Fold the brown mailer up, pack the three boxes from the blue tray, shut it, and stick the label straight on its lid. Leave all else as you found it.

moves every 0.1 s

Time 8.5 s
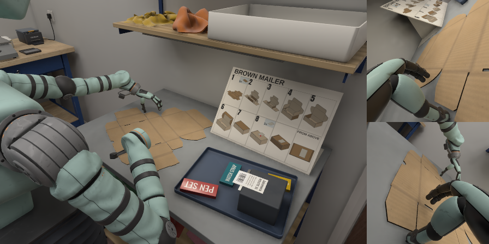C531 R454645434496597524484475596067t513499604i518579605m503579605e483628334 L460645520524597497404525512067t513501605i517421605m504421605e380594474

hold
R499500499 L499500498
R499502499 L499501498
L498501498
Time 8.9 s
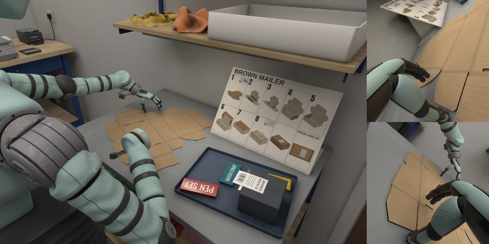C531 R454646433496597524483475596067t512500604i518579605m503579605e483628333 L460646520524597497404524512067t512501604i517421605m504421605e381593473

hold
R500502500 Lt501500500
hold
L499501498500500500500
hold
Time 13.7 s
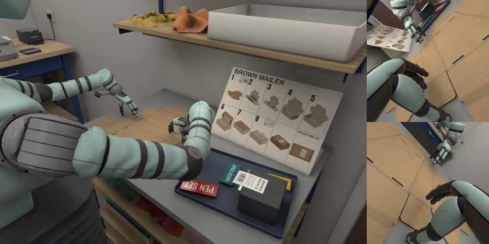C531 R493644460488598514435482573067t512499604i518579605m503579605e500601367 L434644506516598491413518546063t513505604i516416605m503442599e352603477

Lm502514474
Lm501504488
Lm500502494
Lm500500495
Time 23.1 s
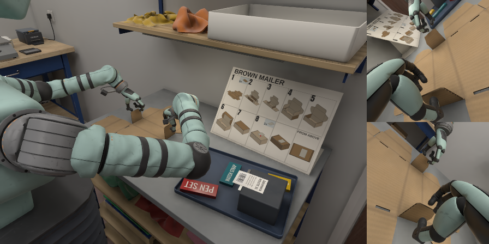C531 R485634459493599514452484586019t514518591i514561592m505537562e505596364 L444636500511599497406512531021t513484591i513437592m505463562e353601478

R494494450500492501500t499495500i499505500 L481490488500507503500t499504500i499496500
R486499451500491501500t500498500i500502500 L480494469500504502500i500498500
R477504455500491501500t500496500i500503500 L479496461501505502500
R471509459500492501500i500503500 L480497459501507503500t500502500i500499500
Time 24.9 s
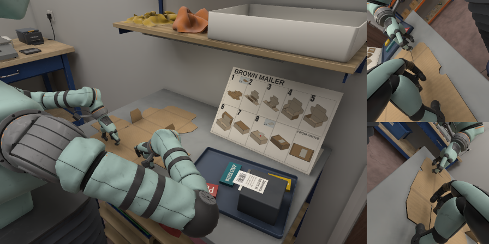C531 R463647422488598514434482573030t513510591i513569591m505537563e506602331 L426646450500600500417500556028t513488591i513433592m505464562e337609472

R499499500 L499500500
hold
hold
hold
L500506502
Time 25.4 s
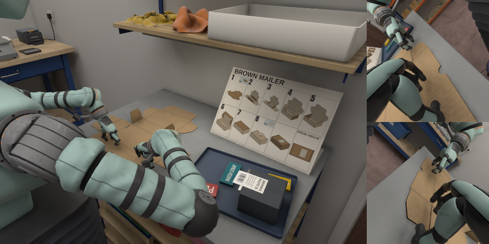C531 R463647422488598514434482573030t513510591i513569591m505537563e506603331 L426646450500600500417500556028t513488591i513433592m505464562e336609472

R499500500 L500512503
R499502500 L500511502
R499505500500501499500 L500508501
R499506500 L499506499
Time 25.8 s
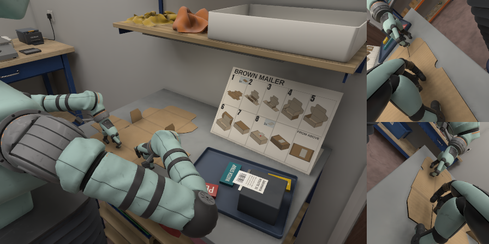C531 R463648422488598514435482574030t513510591i513569591m505537563e505603331 L427651451500600500417500556028t513489591i513433591m505464562e336611471

R499505501500501500500 L499508499
R498503502 L499509499
R497501503 L499509500500501500500
R496499504
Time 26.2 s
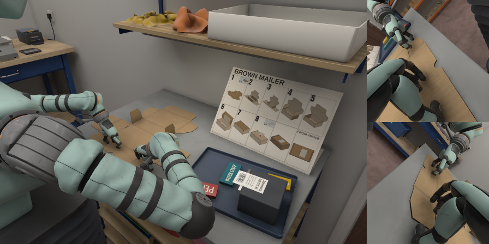C531 R462650422488598514435482574030t513510591i513569591m505537563e504605332 L426651451500600500417500556027t513488590i513433591m505464562e337611471

R496499504 Li500500501
R496499504
R496498503
R496496503 Li500500502
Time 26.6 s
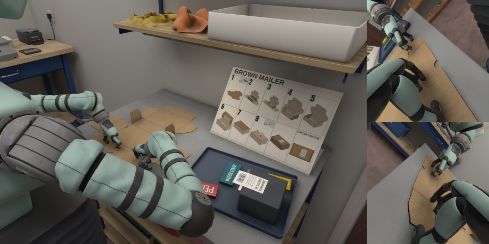C531 R460650424489598514435482574032t513508591i513569591m505537563e504606333 L427651451500600501417499556028t513488591i513433590m505464562e337611471

R496493503
R496491503498500499500t500503499 Li499499502
R496491504495500497500 Lt499500500
R495490505494500495500t501505499
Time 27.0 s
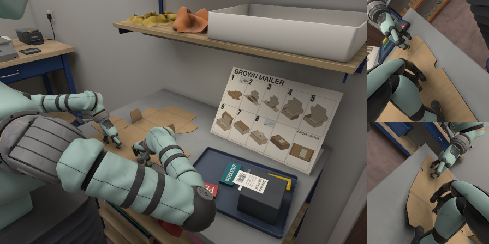C531 R460647424491599510435487575033t512507592i513569591m505537563e506604336 L427651451500600501417499556028t513489591i513434591m505464562e337611471

R493489506493500494500t501505498 Li499498502
R492490506493500494500t501506498
R492491507493500494500
R491492508493500494500t501507497
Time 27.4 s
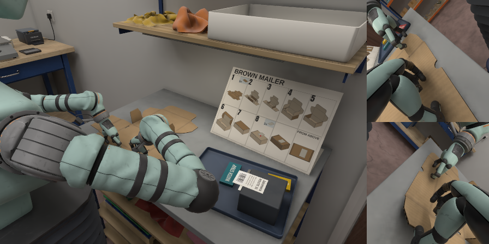C531 R459644425500600501434499575033t513507592i513569591m505537563e508599345 L427651451500600501417499556028t513489591i513434591m505464562e337611471

R489493509492501494500 Lt499499500i499497503
R488494510492501494500t500507497
R487496510493500494500
R488499509494500495500 Li499496503
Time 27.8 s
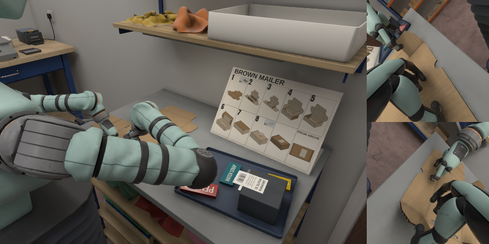C531 R455639428511599488435516575031t513510591i513569591m505537563e508594357 L427651451500600501417500556028t513489591i513434591m505464562e337611471

R490502509495500497500
R493506508501501502500t500505498
R495509508508503507500t500503499
R496512508511506510500t499503500i500497500m500500499
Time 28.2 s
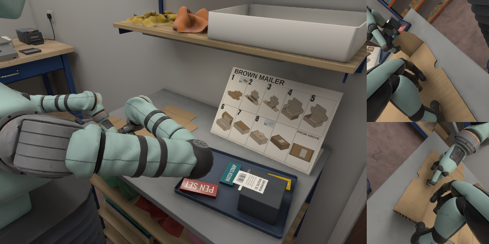C531 R452637431511599489437515576028t514513590i513569591m505537563e507593361 L426651451501600500417501556027t513488591i513433591m505464562e336611471

R496516508511509510500t500504500i501494499m500500497
R503501501497498498500 L501500502500500500500
R504501501497497498500t499499501i500498499m500500499 Li499497503
Rt499495501i499502500m500500501 Lt501500500
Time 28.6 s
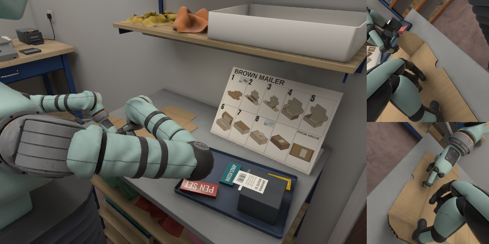C531 R451636433509599491438513578021t514517589i514563591m505537560e506595360 L427650451502600500417501556028t512488591i513432592m505464562e336611471

R499498498t499494501i499504501m500500502 L499501499
Ri499504501m500500502 Li499498501
hold
Ri500501500 L499502499500500501500
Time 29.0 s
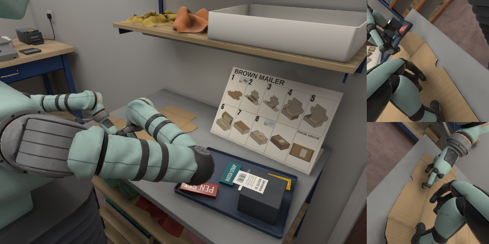C531 R451637433506600494440508579029t513511591i513568591m505537562e507595359 L427650452502600500417501556028t513488591i513432593m505464562e336611471

R502499498t500501500i500499500
R509499492501499501500t500503499i500496499m500500499 Li500499500
R515499486502498502500t500501500i500499500m500500501
R517501484502498502500t500499500i500501500m500500501
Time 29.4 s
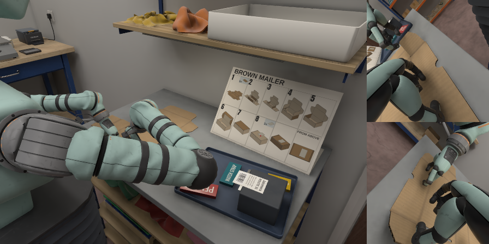C531 R455637430504600496438506578026t513513590i513565591m505537562e508595353 L427651452502600500417501556028t513488591i513431592m505464562e336611471

R515505486502498502500i500503500m500500501 Li500500501
R510512490502498502500t500498500 Li500500501
R503517495502498502500t500498500i500502500 L499502499
R496518501502498502500 L498504498
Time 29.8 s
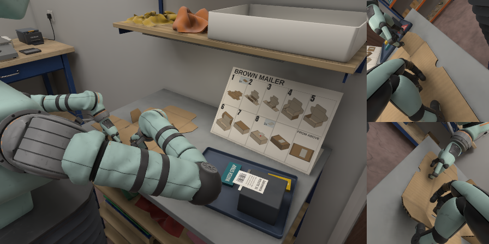C531 R459642426501600499436501577029t513511591i513568591m505537563e509597345 L427651452501600500417501556028t513488591i513432592m505464562e336611471

R492514506502498501500 L497507498t500501500i500500501
R491503507 L496510498
R491494506 L496511498i500501501
R491490506 L497511498
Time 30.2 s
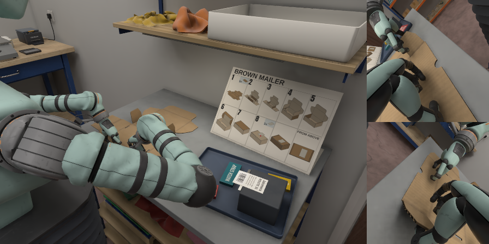C531 R456644428500600501434500575031t513510591i513569591m505537563e507600348 L427651451502600500417501556027t511488590i513432591m505464562e336611470

R491491507 Lt503502501
R490492508500501501500
R490493509500503501500t500501500
R492496509502507501500t500504500i500496500m500500499 Lt504502501i500502502
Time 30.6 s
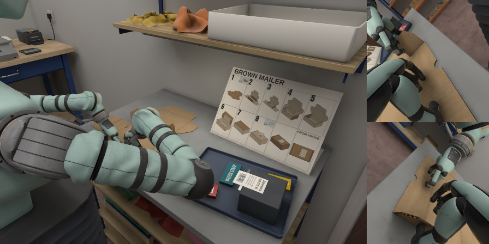C531 R452641432499600501436499577031t513510591i513569591m505537563e506600353 L427651451501600500417501556027t511488590i513432591m505464562e336611470

R493498509504511502500t501508499i501492498m500500497
R494500507505514503500t501513498i502487497
R495501506505515504500m500500497 Lt505502501
R495504505506514503500t501511498i501492498m500500497e486523490
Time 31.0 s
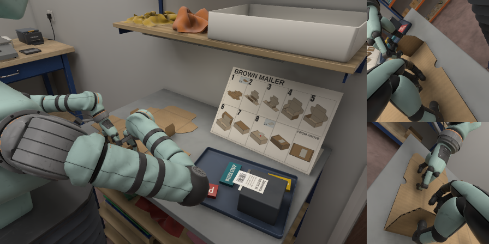C531 R449641435496600507452491588019t513516590i515558589m505537560e503605351 L427651451501600501417501556027t511488590i513432591m505464562e336611470

R494507505506514502500t501508498i500498500 Lt505503501i500502502
R494509504504514501500t501505499i500497500m500500497
R494510503501513500500i500499502 Lt506503501
R495510503500512500500t501501501m500500498
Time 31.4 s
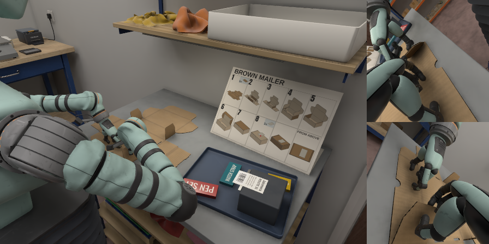C531 R447645437496599514472486595009t513525588i515556589m505537557e495615349 L427651451501600500417501556028t511488591i513433591m505464562e336611470

R497511502500511500500t501502501i500497500
R498512501500508500500t502504500i501494498
R499512501500505499500m500500501 Lt507502500
R500508500500503499500t502501501i500495498 Li500502502
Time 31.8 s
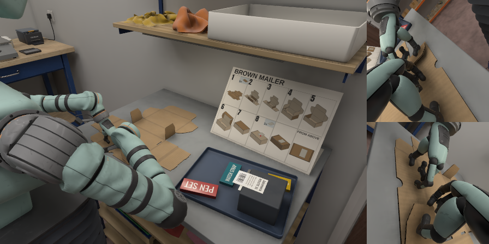C531 R445649438498599514483486598009t512526587i515558592m505537556e490621348 L427651451502600501417501556028t512488591i513433591m505464562e336611470

R501500500500499500500t502500502i500495498
R503487500501492500500t502498503i500496498m500500502
R505478497501487500500t502495503i499501499m500500504 Lt508503500
R510478493500485500500t500492502i499505500m500500505
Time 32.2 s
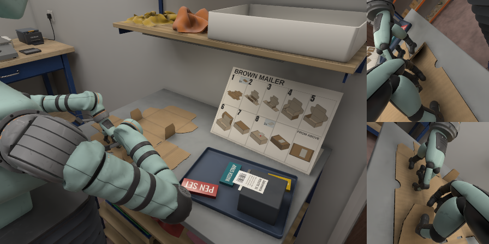C531 R446645438496599514474486595009t514525589i515556591m505537558e495616349 L427651451502600500417501556028t512488590i513433591m505464562e336611470

R513481490500484500500t500494502i499504500 L496508499
R514484487499486500500t499493501i499506501 L496497499
R514485485498488499500t500496500i500503500 L492487503499499500500t507503500i500501502
R514484485498488499500t499495500i499505500 L479481515498498497500t499500500
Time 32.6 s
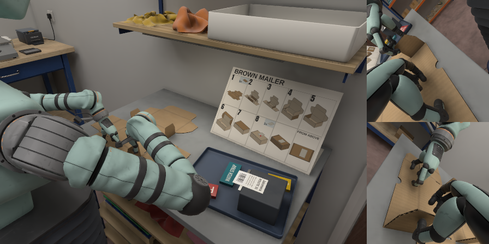C531 R452638433494599511454487588020t514517591i514562592m505537562e504605346 L426648452501600500417501556029t519491591i513434593m505464562e335609472

R509481488498488499500t500497500i500503500 L466483526497496494500t495499500i500498499
R498472497498490498500t500497500 L461488530496496493500t494499500i500498498e454487492
R486468509497492498500t500498500i500502500 L462496530495496494500i500498498e459490488
R474481521496491498500 L467508526496496495500e469496486
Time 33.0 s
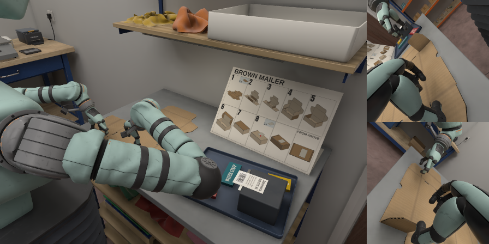C531 R452627432496600508441491581025t513513591i514565592m505537562e509594351 L410643464511599494415512550029t514490591i513432592m505464562e316603469

R468500526496489497500t499498500 L476515520497497496500t499500500i500499500e480502486
R473520519496488497500 L488510510e491503492
R482534509497490498500t500499500i500501500
R491543501499494499500 L500499498
